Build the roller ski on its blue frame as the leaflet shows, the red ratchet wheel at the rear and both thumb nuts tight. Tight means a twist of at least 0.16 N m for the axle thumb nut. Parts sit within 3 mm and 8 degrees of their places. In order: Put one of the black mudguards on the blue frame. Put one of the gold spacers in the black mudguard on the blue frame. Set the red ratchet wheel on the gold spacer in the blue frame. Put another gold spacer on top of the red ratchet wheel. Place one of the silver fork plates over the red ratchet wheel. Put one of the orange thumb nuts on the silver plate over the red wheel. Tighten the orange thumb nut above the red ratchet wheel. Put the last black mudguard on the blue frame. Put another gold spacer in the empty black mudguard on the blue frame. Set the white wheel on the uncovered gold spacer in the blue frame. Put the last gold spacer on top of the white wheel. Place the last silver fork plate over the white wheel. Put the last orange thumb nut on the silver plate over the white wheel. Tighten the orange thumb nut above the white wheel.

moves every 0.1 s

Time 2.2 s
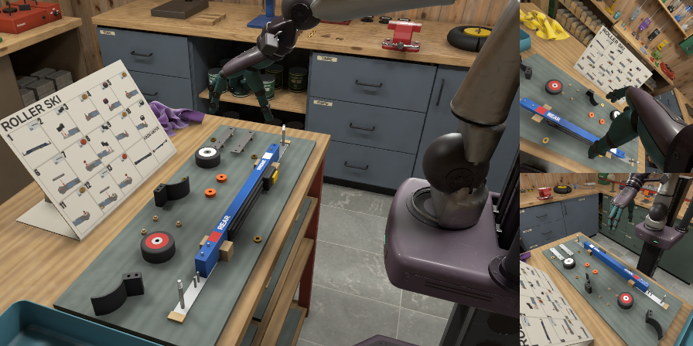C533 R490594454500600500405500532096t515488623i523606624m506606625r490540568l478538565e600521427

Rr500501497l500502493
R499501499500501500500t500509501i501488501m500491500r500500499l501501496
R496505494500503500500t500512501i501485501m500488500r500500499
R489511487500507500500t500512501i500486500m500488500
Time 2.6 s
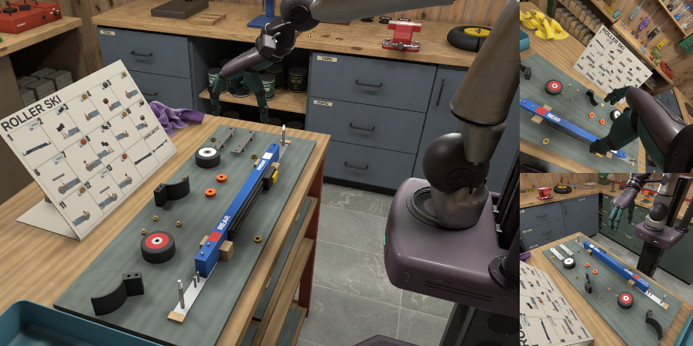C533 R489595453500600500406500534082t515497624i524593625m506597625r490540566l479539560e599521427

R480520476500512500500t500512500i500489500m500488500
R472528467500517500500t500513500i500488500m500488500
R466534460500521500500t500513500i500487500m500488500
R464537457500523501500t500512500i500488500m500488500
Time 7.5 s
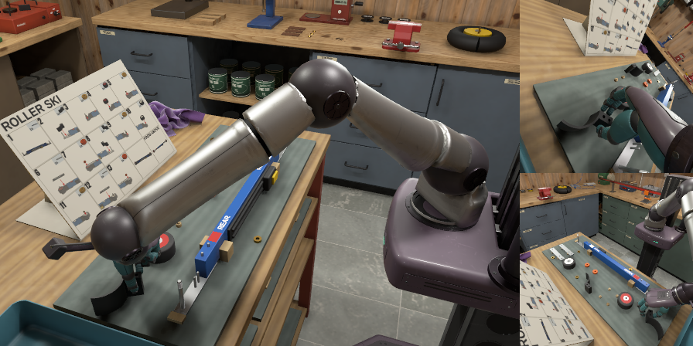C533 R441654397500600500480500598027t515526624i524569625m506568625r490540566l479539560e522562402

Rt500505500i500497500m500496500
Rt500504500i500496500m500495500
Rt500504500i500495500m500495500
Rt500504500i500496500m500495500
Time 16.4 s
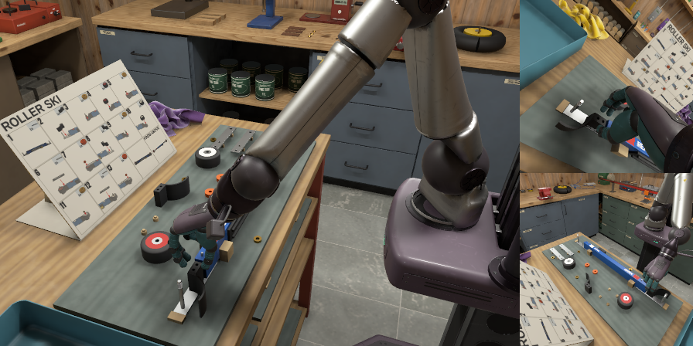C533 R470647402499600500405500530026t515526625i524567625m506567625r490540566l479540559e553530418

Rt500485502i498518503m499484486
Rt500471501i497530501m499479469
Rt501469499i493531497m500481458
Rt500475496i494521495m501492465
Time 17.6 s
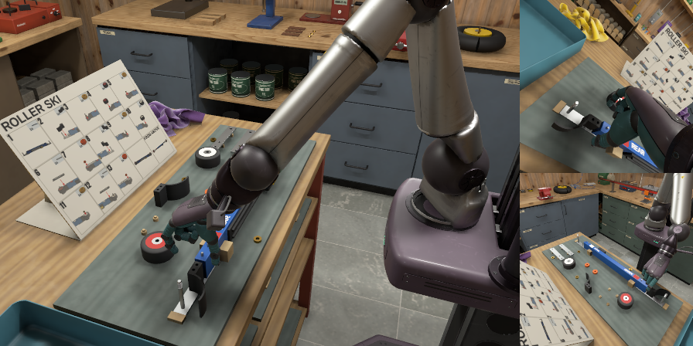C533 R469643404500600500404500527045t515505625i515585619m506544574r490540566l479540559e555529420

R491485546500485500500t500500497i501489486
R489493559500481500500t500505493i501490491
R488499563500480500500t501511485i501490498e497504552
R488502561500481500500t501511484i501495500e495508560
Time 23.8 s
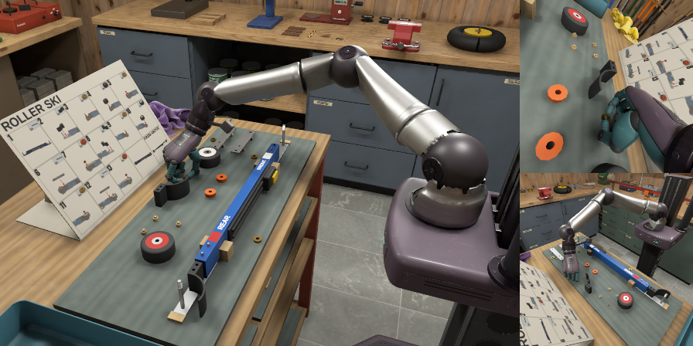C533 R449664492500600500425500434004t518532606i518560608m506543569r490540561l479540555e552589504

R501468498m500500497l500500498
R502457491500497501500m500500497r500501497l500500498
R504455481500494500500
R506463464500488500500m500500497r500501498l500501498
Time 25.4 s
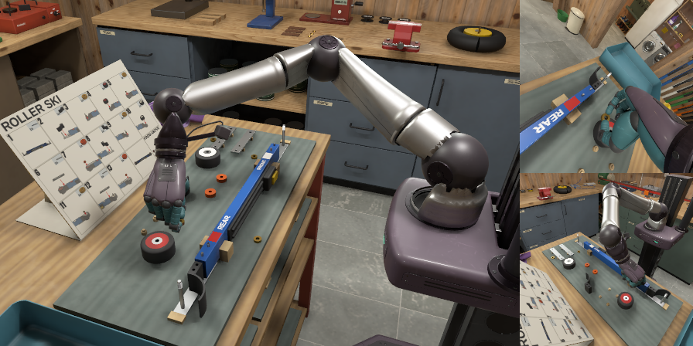C533 R459643421500600500501500400005t518532607i518560608m506544563r490542556l478541551e535579489

R511495428500475500500
R511495428500475500500
R511497431500476500500
R510499440500479500500
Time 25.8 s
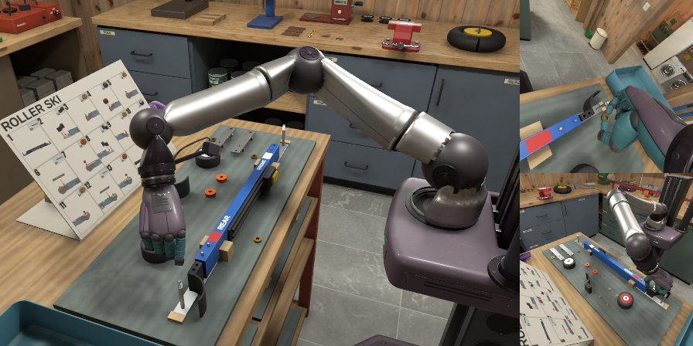C533 R463642397500600500529500404005t518532607i518559608m506544563r490542556l478541551e523581476

R508502452500484500500
R506504470499490500500
R504505485499495500500
hold
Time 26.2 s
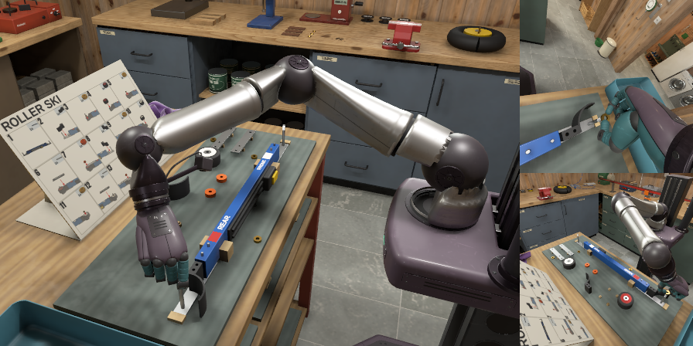C533 R464644387500600500540500408005t518532607i518559608m506544563r490542556l478541551e517583467

hold
hold
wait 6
R501499502
hold
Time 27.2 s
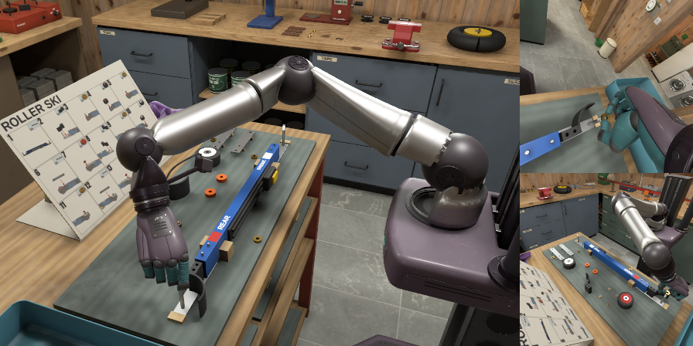C533 R464644387500600499540499408005t518532607i518559608m506544563r490542556l478541551e517583467

hold
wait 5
R502500500502500500500
R502502500
R502504500503500500500
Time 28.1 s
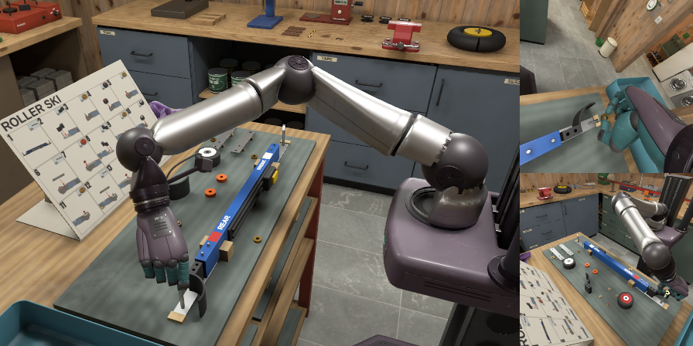C533 R464644387500600501540501408005t518532607i518559608m506544563r490542556l478541551e517583467

R501506500
R501508500502500501500
R501511500
R502517500500500500500
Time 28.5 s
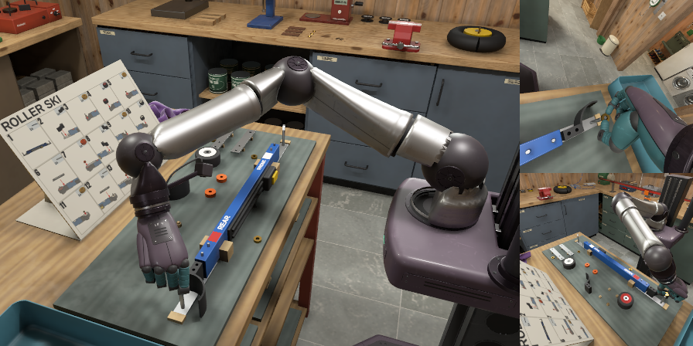C533 R464647387500600503540503408005t518532607i518559608m506544563r490542556l478541551e517583466

R501522501499500500500e496517503
R501525501498500500500
R501526501
R501526501498500500500
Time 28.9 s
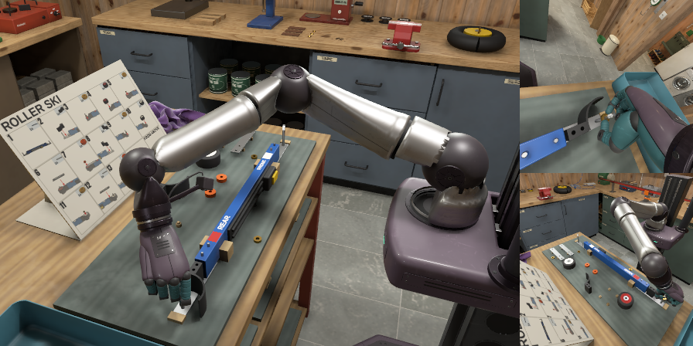C533 R464655387500600502540502408005t518532607i518559608m506544563r490542556l478541551e515588467

R501525501
R501519501
R501513501
hold
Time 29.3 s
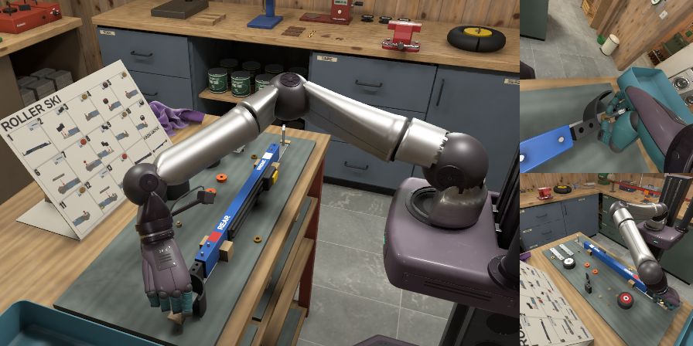C533 R464662387500600501540500408005t518532607i518560608m506544563r490542556l478541551e515592467

hold
hold
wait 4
Rt500503498i501497499r500501500
Rt500499500i500499500r500500499
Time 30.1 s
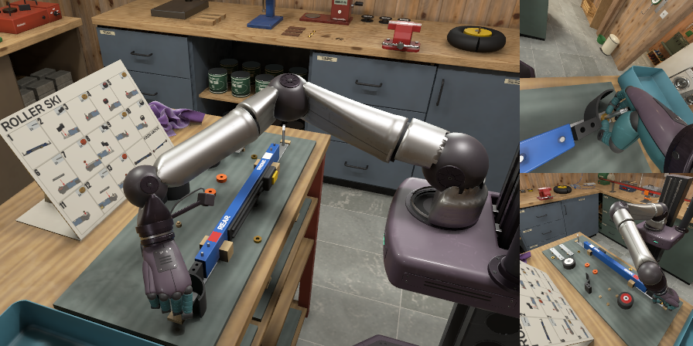C533 R464663387500600501540501408005t518532607i518560608m506544563r490542556l478541551e515592467

Rt500497501i500502500r500499500
Rt500495501i499504500r500499500
Rt500496500
Rt500499500r500501500
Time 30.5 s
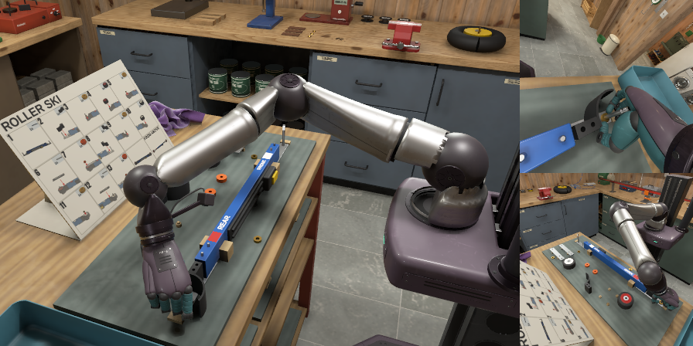C533 R464663387500600501540501408010t518528607i518563608m506544563r490541556l478541551e515592467

Ri500502500
hold
R502498500
R502496500
R502488500t500500499
R501478501i500501500m500499505r500498503l500499504
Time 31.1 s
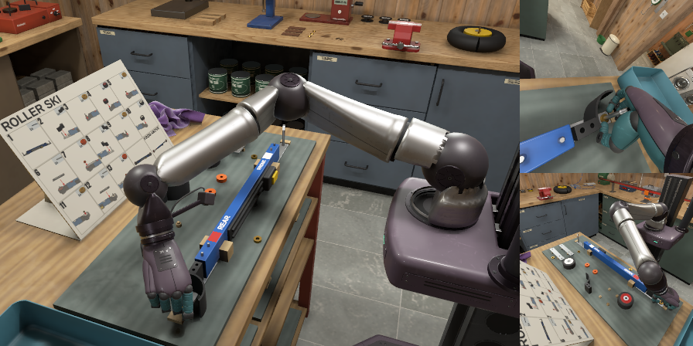C533 R464662387500600501540500408011t518529607i518564608m506544563r490542556l478541551e515592467

R501467501m500499506
R501460501
R501461500m500500503r500500502
R501469500m500500503r500500502l501499502
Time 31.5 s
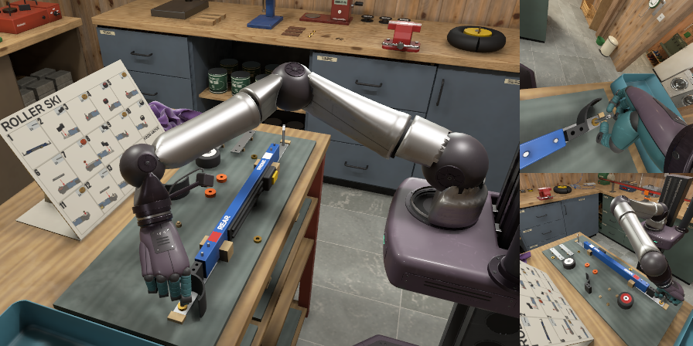C533 R464650387500600501540501408011t518529606i518565608m506543569r490540560l478540555e516586467

R501480500m500500504r500501504l501499503
R501489500m500500504r500501504
hold
Rr500500502l500500502
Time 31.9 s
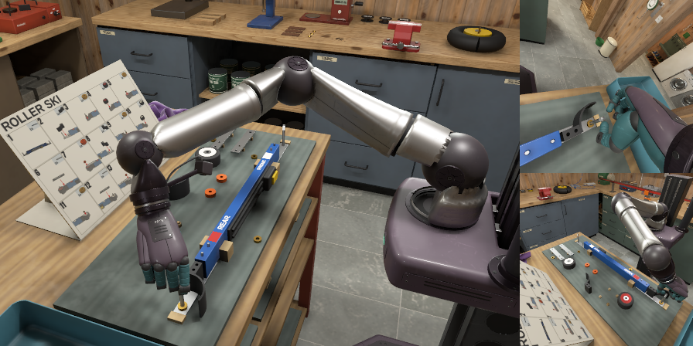C533 R464645387500600501540500408011t518529606i518565608m506543574r490541564l479539558e517583467

Rr500500502
hold
Rr500500501
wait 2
Rt500497504i499504506m500500504
Rt500487514i500516516m499502521
Rt500474518i500531517m498522542
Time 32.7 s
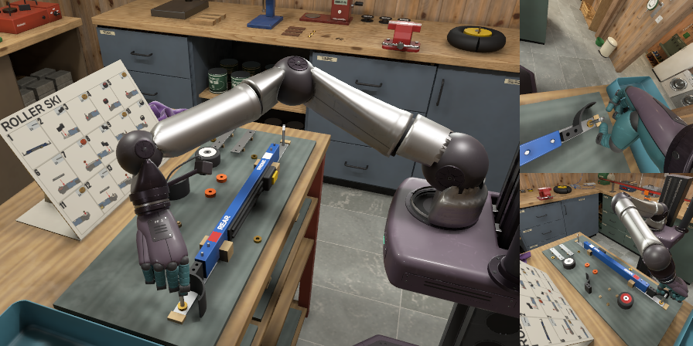C533 R464645387500600501540500408017t518525611i517571615m506543580r490541566l479539560e517583467

Rt500469513i506533509m500555545
Rt499472504i505523501m501554530
Rt497483499i506510499m502542510
Ri503504499m501519500
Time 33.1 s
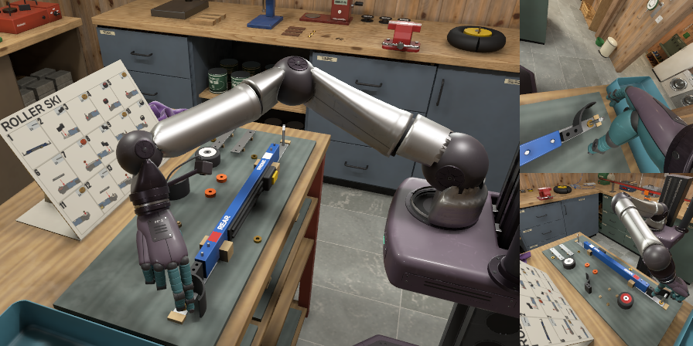C533 R464645387500600501540500408096t517491624i522605624m506598626r490541566l479539560e517583467

hold
hold
R501491501t500505501i500495500m500495500e500501500
R501484503t500509501i500496500m500489500
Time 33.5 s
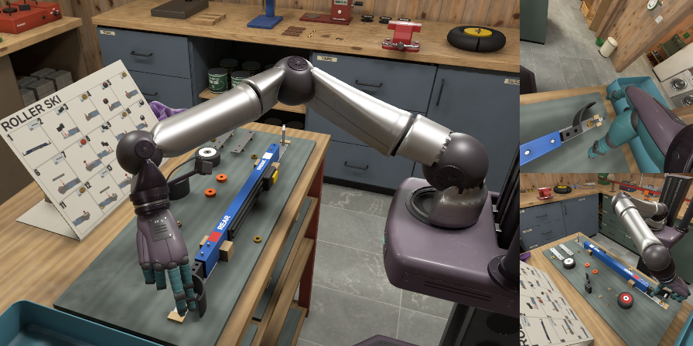C533 R464645387500600501540500408096t515488623i524603625m506606625r490541566l479539560e517583467

R497476511i500498500m500494500
R491474522499499500500t500505500m500495500
R483482538t500502500i500504498m500498500
R477492551500498500500i500504498
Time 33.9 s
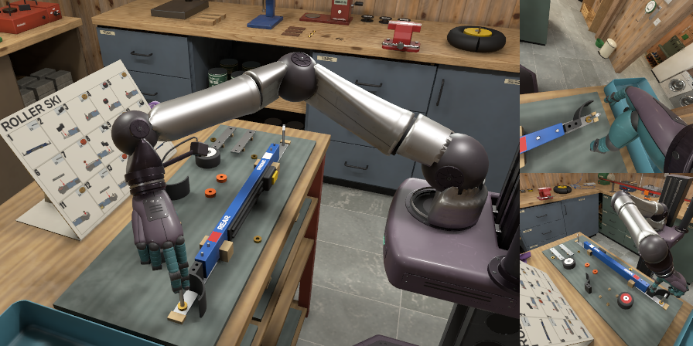C533 R461638392500600500541500409083t515498624i523595627m506597625r490541566l479539560e518581468

R473502560500498500500t500504500i500507498
R472507564500498500500t500510501i500504499m500496500r500500498l500500498
R473511561500498500500t499500500i501503498m500499500r500499500l501500500
R476515555t500497500i501502499
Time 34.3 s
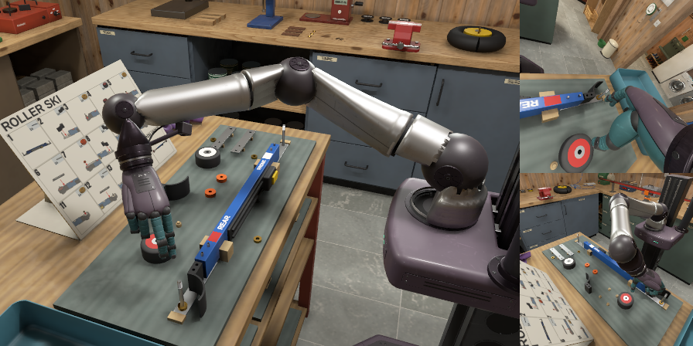C533 R452639412500600499542499409077t515504625i523597627m506594625r490540565l479539559e518585470

R483520541501498500500m500502500r500500501l500500501
R489523526i500503498
R495520513i500504498
R499513506i500506498e497511500
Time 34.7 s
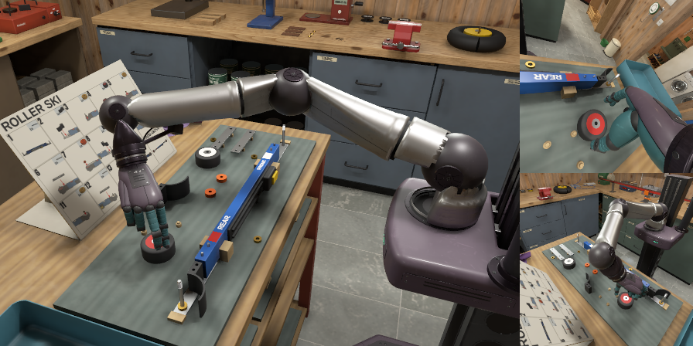C533 R447646423500600500544500410081t515499624i523595627m506595625r490540566l478539560e516591469

R501506502t500507501i500505499m500496500r500500499l501500499
Rt500514501i500502500m500493500r500500497l501500497
R501500500t500518501i500498501m500491500
Rt500494499i500502499m500503500r500500501l500500501
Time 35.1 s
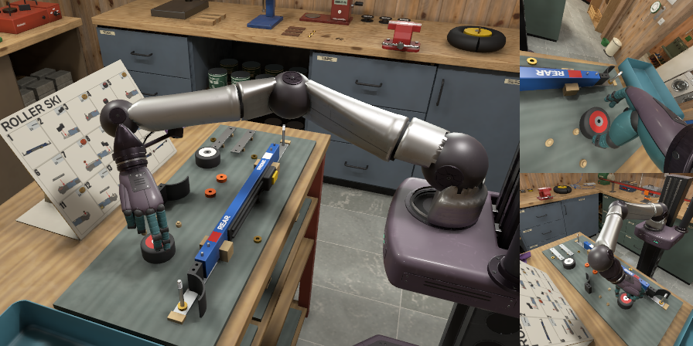C533 R447648424500600500544500410068t515510626i523597627m506589625r490540563l479539557e516592470

Ri500502498
Rm500507500
Ri501504498
Ri501504498
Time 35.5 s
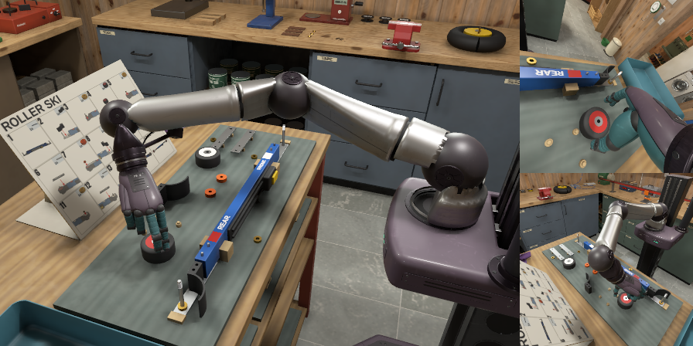C533 R446648424500600500544500410082t515499624i524595627m506595625r490540566l479539560e516592469

Ri501504498
Rt500504500i500507498m500498500
Rt500511501i500503499m500495500r500500498l500501498
Rt500517501i500499500m500492500r500500497l501500497
Rt500496500i500500499m500502500r500500501l500500501
Ri500497498l500500502
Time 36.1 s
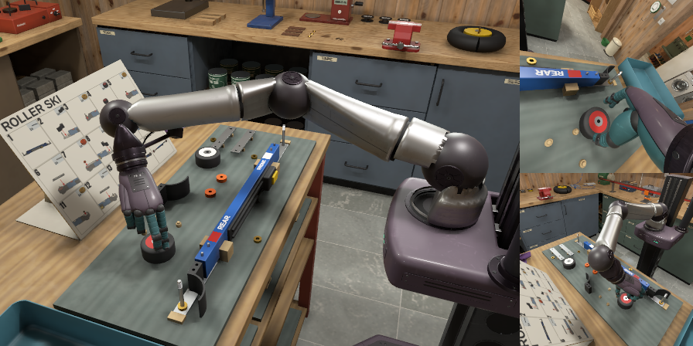C533 R446648424500600500544500410066t515510625i523592628m506590625r490540564l479539558e516592469

Ri501503498r500500502l500500502
Ri500501498
Ri500504499
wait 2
R501504501
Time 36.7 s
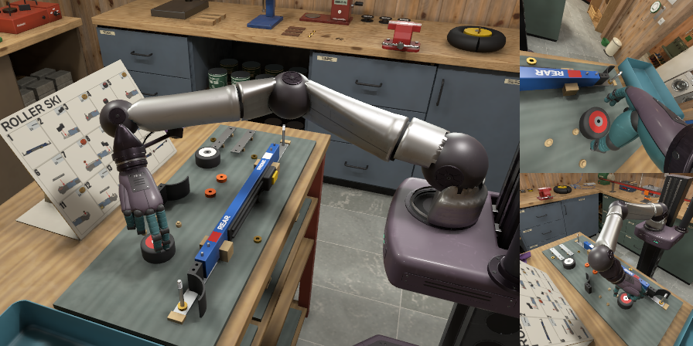C533 R446648424500600500544500410082t515499625i523595626m506595625r490540566l479539560e516592469

R501509500
R501517500
R502521500
R502520500
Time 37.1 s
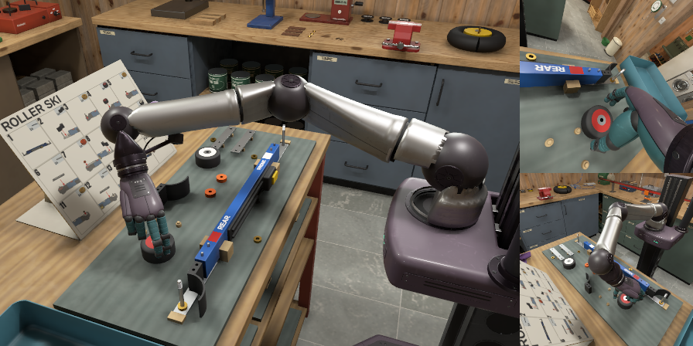C533 R446653424500600500544500410082t515499625i523595626m506595625r490540566l479539560e515594470

R502514501
hold
hold
hold
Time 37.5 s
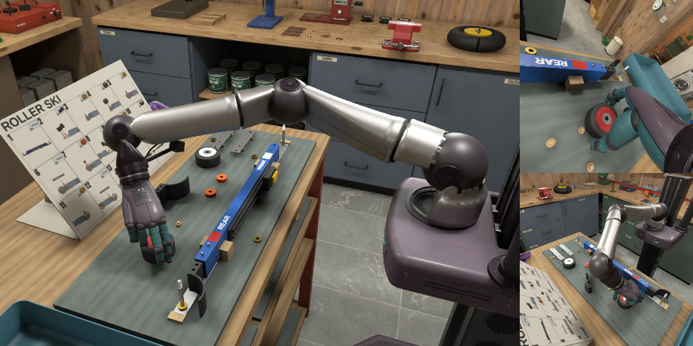C533 R447656424500600500544500410082t515499625i523595626m506595625r490540566l479539560e515596470

R501500500
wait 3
Rt500504500i500497500m500495500
hold
Rt500504500m500495500
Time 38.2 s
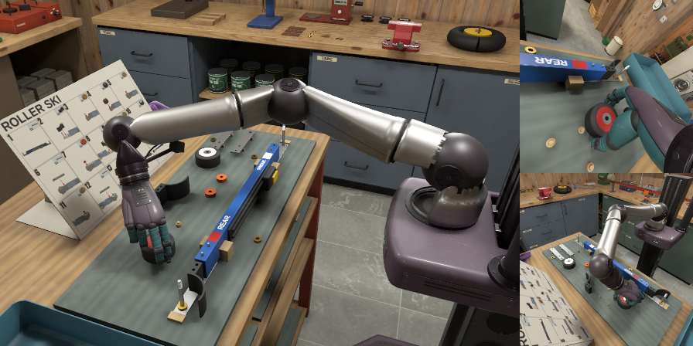C533 R447656424500600500544500410074t515502625i523593626m506590625r490540566l479539560e515596470

Rt500504500i501497500m500495500
Rt500504500m500495500
Rt500504500m500495500
Rt500504500i500497500m500495500
Rt500499500m501500500
Ri500497500
Ri500497500m500501500
hold
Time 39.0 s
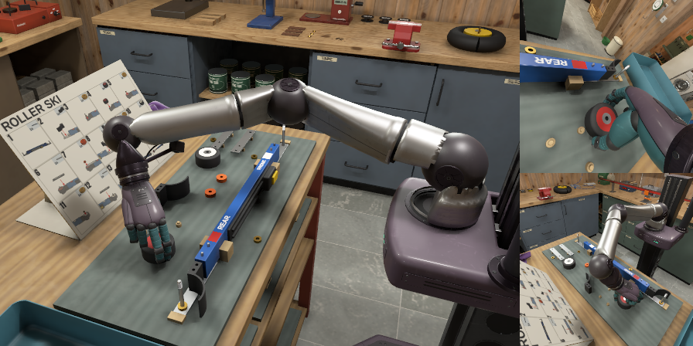C533 R447656424500600500544500410067t515504625i524586626m506587625r490540566l479539560e515596470

Ri500497500
Ri500497500
Ri500501500
R501499501t500507500i499499500m500497500r500500499l500500499
R501497501t500514500i499495500m500493499r500500497l500500497
R502494500t501518499i499492499m500491498l501500497
R504486495r500500497
R508477487t501517499i500491500m500490499r500500497l501501497
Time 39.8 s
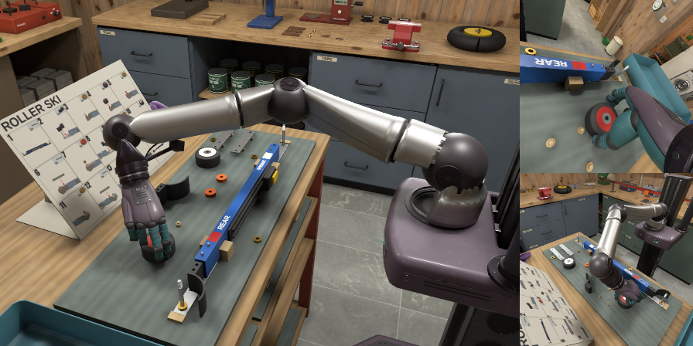C533 R447656424500600500544500410063t515508625i523585626m506586625r490540563l479539557e516595470

R513470477500499500500i500491500
R519465465500498500500r500500497
R523465456499497500500r500500497l500500498e503480496
R526464451499497500500e503480495
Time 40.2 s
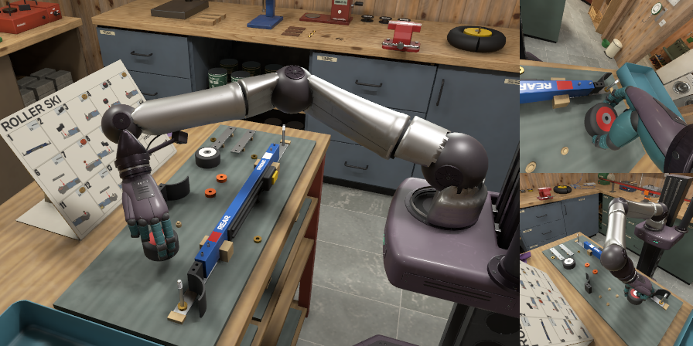C533 R451646415500600500545500411063t515507625i524585626m506585625r491540560l479540554e517588470

R527465449499497500500e502481492
R528465449500497500500r499501498l500501498e501480489
R526471451500497500500
R523479457
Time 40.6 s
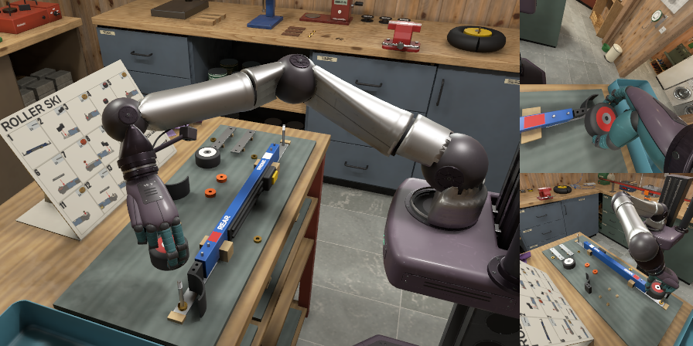C533 R460634396500600500549500413063t515507625i524585626m506585625r490541557l479541552e517582467

R518491467
R512503479499499500500r500502499l500501499
R508510489
R504510496
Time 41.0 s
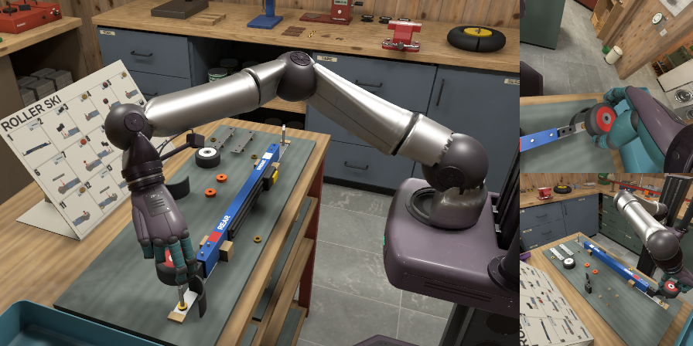C533 R465634387500600500550500413063t515507625i524585626m506585625r490542556l478542551e517580464

R503506499
hold
R501500501
hold
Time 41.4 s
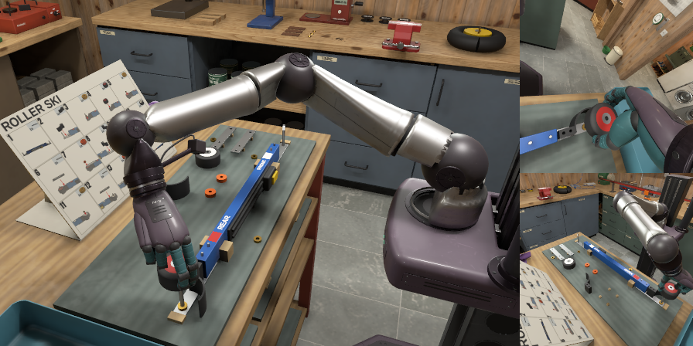C533 R465635387500600500550500414063t515507625i524585626m506585625r490543556l478542551e517581464

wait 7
R501500501
R501501501
R501504501
R501505501501500500500
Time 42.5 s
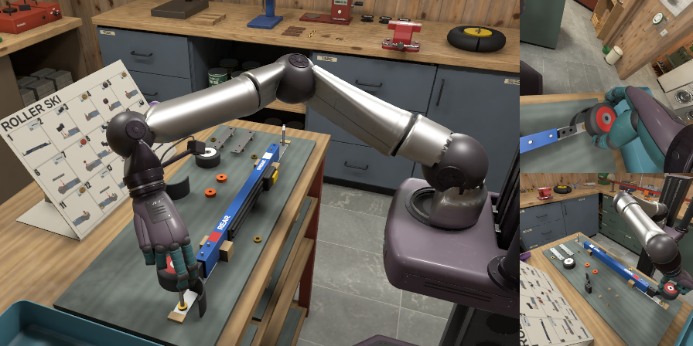C533 R465636387500600500550500414063t515507625i524585626m506585625r490543556l478542551e516581464

R501506501
R501505501
R501504501
R502502501
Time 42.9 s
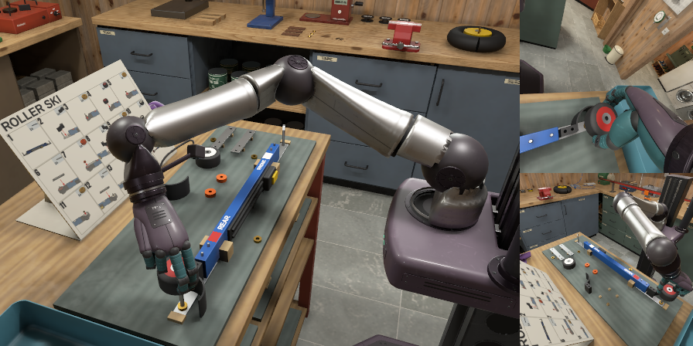C533 R465638387500600501550500414063t515507625i524585626m506585625r490543556l478542551e516582464

hold
hold
hold
R501499500
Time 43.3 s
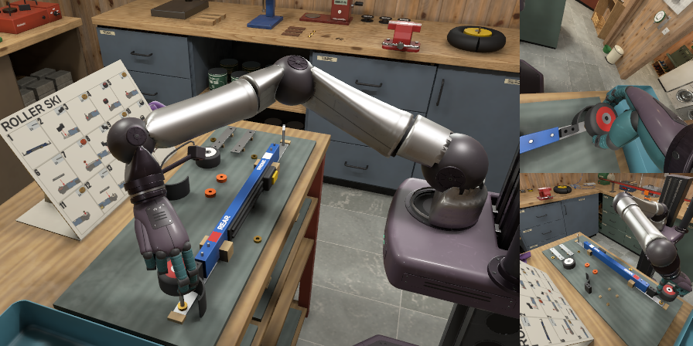C533 R465639387500600501550500413063t515507625i524585626m506585625r490543556l478542551e516582464

hold
hold
hold
R502504501
R502510501
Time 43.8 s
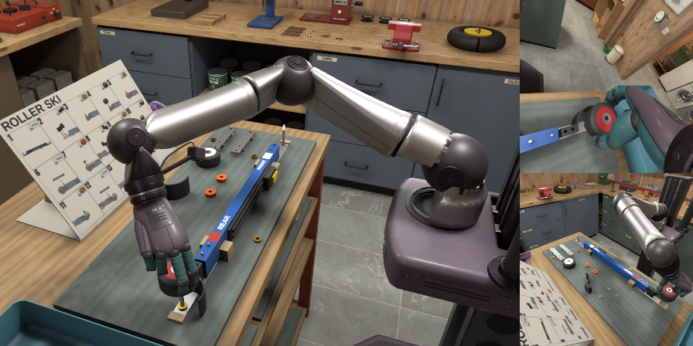C533 R465640387500600501550500414063t515507625i524585626m506585625r490543556l478542551e516582464

R502519501
R501525501
R501529500
R501530501e497517503
